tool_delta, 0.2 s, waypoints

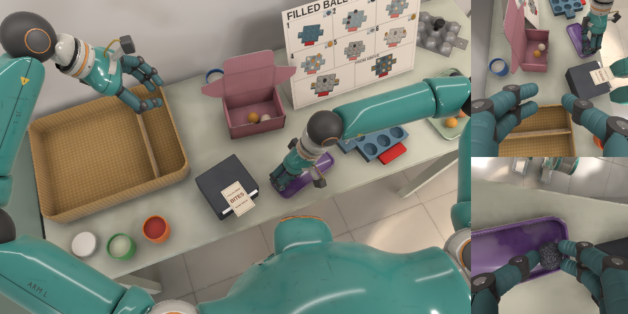R 95 855 303, -25 96 -12, -82 -28 -50, 20, tips 0 -19 145, 12 18 146, -12 19 146. L -184 575 390, 55 82 14, 24 1 -97, 25, tips 0 22 145, 12 -20 146, -12 -20 146. Base. Camera 885, -4 92 40, 100 4 0

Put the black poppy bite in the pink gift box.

R500503489500500500496t500502499i500499500m500499500 L500500500500500500501t500500500i500500500m500500500
